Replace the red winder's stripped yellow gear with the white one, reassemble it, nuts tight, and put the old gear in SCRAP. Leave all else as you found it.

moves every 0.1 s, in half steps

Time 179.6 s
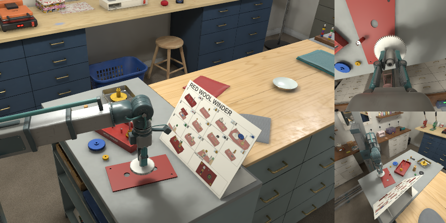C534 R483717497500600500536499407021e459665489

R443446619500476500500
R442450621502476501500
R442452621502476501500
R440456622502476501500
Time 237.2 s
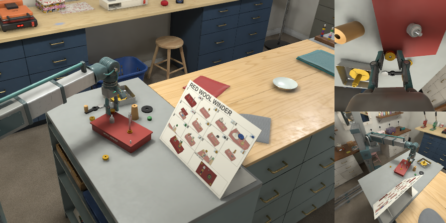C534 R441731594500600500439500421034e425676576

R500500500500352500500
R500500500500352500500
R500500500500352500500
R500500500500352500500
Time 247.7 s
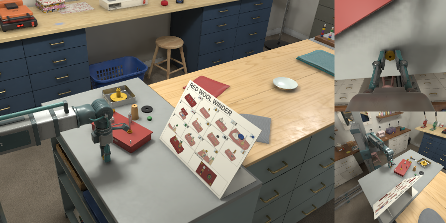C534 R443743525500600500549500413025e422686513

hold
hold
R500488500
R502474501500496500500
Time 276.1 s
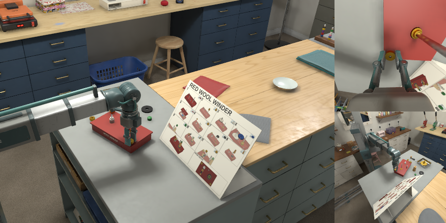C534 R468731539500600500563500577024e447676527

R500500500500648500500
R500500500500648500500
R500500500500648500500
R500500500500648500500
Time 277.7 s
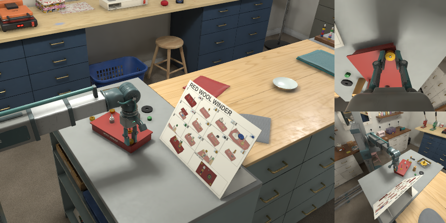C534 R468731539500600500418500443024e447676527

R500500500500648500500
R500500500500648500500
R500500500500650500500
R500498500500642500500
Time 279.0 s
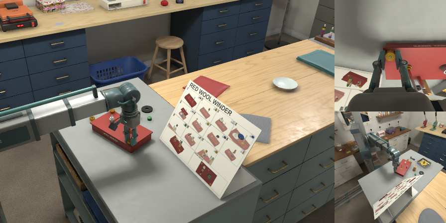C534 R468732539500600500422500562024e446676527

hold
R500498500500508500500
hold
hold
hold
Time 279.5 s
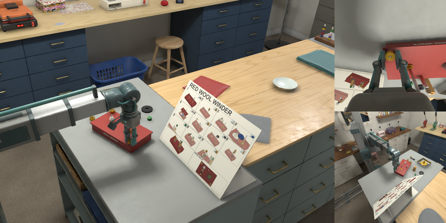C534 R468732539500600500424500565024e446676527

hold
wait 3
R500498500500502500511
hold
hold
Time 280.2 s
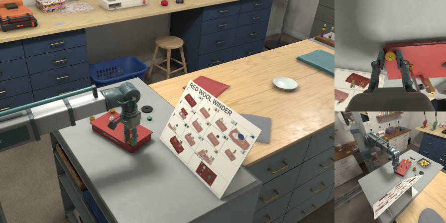C534 R468731539500600500425500566034e446676527

hold
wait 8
R500496500
R500488500500500500535
R500470500
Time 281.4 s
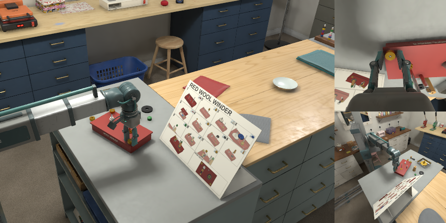C534 R468731539500600500425500566035e446676527

R500448503
R500420510500498500500
R502400521500496500500
R507386542500490500500
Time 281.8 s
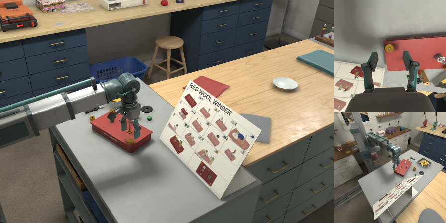C534 R468719540500600500424500565070e447666528

R510386564500486500500
R516404593499478502500
R520430616499474502500
R522462633499470502500
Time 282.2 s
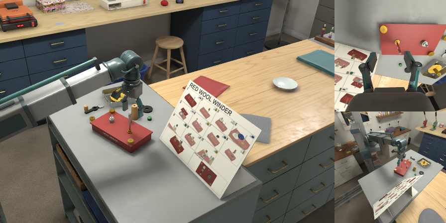C534 R471702554500600500418500557070e450651541

R523490641500468500500
R523514641500466500500
R522534640500466500500
R521550637502468501500
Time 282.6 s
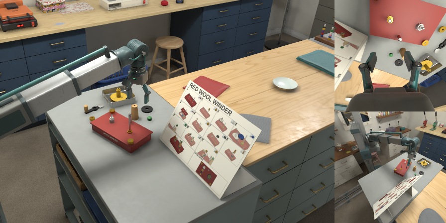C534 R475703577500600499408500540070e455651563

R521560631503470500500
R520568626503472500500
R518576622501472498500
R520586616500474500500
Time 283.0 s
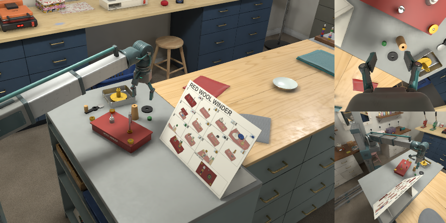C534 R478714599500600500403500524070e460660582

R517594609500474500500
R516600593500478500500
R512598578503482500500
R508584553503488500500
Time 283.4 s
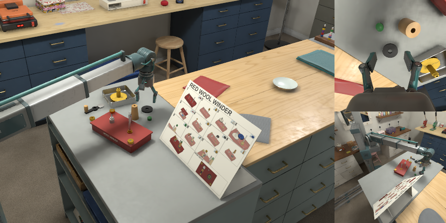C534 R481730616500600499401500511070e463674598

R504564532
R501542516500496500500
R500526507
R500514503
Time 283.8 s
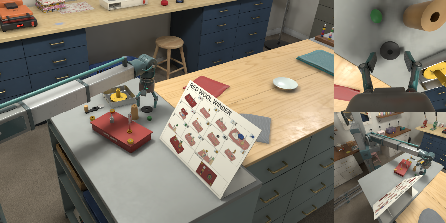C534 R481739620500600500400500507070e464683602

hold
hold
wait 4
R501508498
R501516498
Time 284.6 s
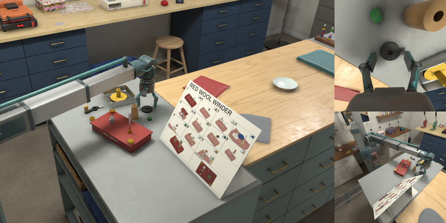C534 R481740620500600500400500507070e464683602

R501520498
R500520500
R500516500
R500512500
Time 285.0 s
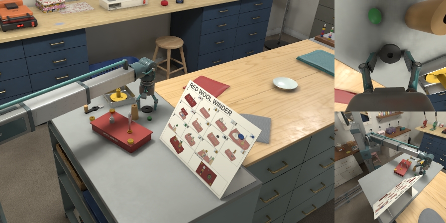C534 R481743620500600500400500507070e464686602

hold
hold
R500500500500500500476
hold
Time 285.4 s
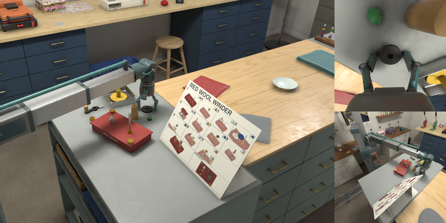C534 R481744620500600500400500507070e464687602

hold
hold
hold
hold
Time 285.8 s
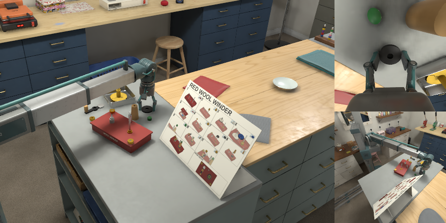C534 R481744620500600500400500507055e464687602

hold
hold
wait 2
R500488500
R498472499
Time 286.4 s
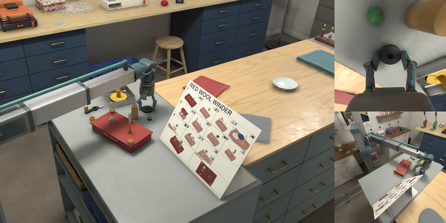C534 R481744620500600500400500507055e464687602

R498450496
R497432488
R492414470500498500500
R488404449500496500500
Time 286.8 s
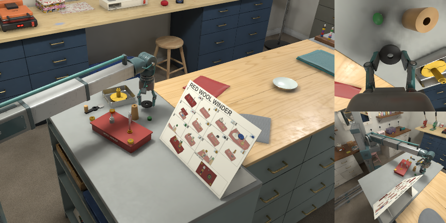C534 R481733618500600500400500507055e463678600

R480402426500494500500
R476404408500492500500
R473414391500490500500
R472422383500490500500
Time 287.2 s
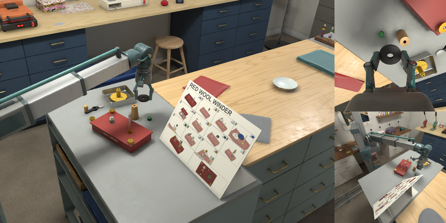C534 R477717604500600500400500503055e459663587

R469432376500490500500
R469442373500490500500
R467452369499490502500
R467460369499488502500
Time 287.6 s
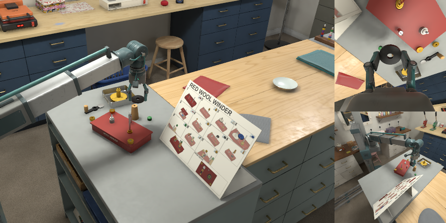C534 R472707583500600501400500497055e453654567

R467472372497488500500
R470484382498490499500
R476498408498492499500
R484508434
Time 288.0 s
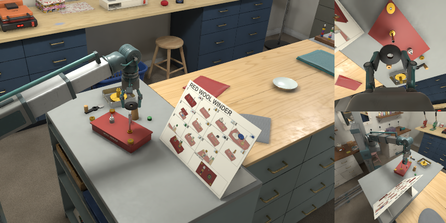C534 R467703563500600500400500490055e447652548

R492516464
R496516482
hold
R500504497
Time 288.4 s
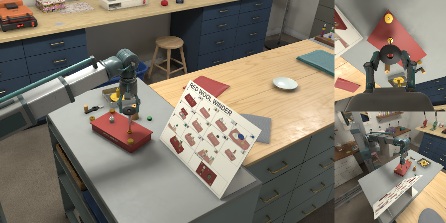C534 R466705558500600500401500489055e445654544

hold
hold
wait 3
R500508500
R500518500
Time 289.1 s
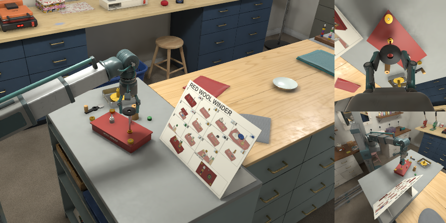C534 R466706558500600500401500489055e445654544

R500536500
R500552500
R500576500
R500594500
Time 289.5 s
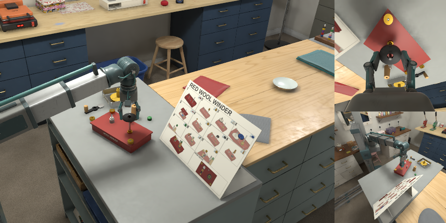C534 R466716558500600500401500489055e445661544

R500590500
R500572500
R500548500
R500530500
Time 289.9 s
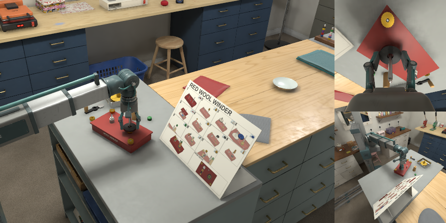C534 R466728558500600500401500489055e445672544

R500520500
R500512500
R500508500
R500508500
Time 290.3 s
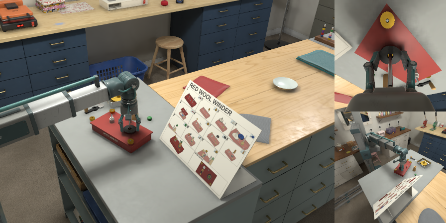C534 R466730558500600500401500489055e445675544

R500508500
R500508500
R500506500
R500506500
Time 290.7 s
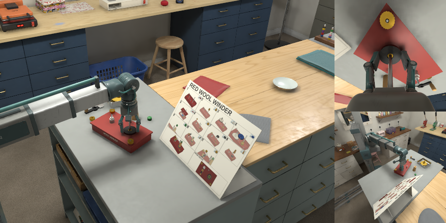C534 R466731558500600500401500489055e445676544

hold
hold
R500502500500500500515
hold
hold
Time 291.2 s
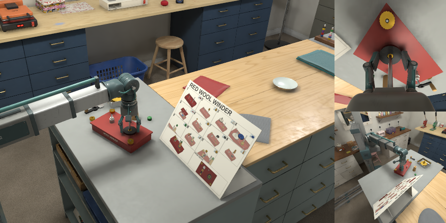C534 R466732558500600500401500489061e445676544

hold
hold
hold
R500492500
R500484500
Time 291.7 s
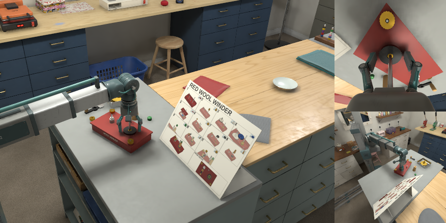C534 R466731558500600500401500489070e445676544

R500474500
R499464502500498500480
R500450510500496500500
R500438524500490500500
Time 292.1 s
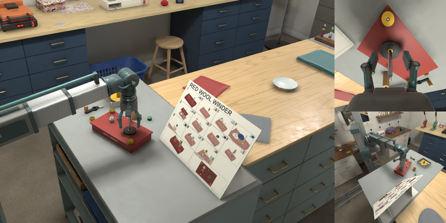C534 R466724558500600500401500488059e445671544

R502438551500482500500
R504444580500472500500
R505460605499464502500
R505476622499458502500
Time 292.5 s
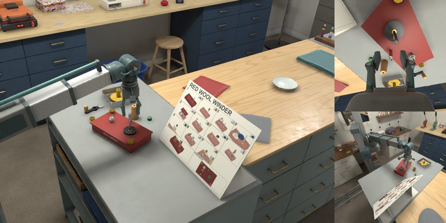C534 R466716572500600500404500472050e446663554

R506492628500454500500
R506506628502454501500
R504520617502458501500
R504528600502464501500
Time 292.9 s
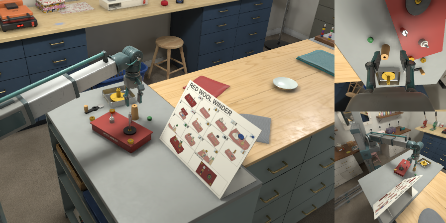C534 R467717593500600500414499448050e449663574

R503532571500474500500
R500530547501484498500
R500524524501492498500
R500518510
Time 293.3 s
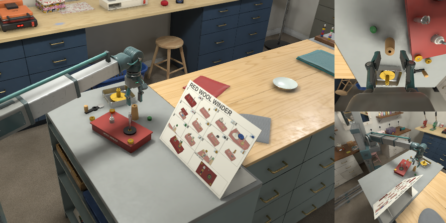C534 R467722601500600500420500440050e449667583

R500510503500498500500
hold
hold
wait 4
R500508500
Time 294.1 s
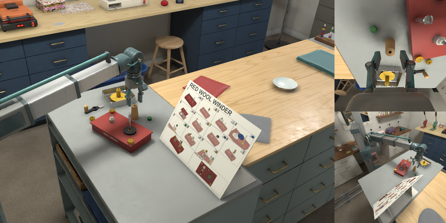C534 R467723601500600500420500440050e449668584

R500518500
R500534500
R500546500
R500554500
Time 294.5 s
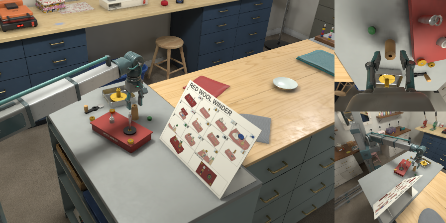C534 R467728601500600500420500440050e449672584

R500552500
R500542500
R500530500
R500518500
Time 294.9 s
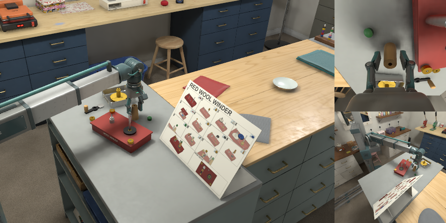C534 R467735601500600500420500440050e449679584

R500512500
hold
hold
R500500500502500501472
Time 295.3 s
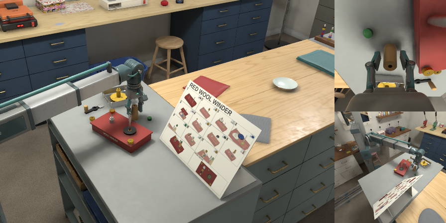C534 R467736601500600500420500440050e449680584

hold
hold
hold
hold
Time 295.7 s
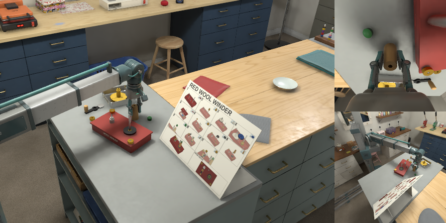C534 R467736601500600500420500440034e450680583

hold
hold
hold
hold
hold
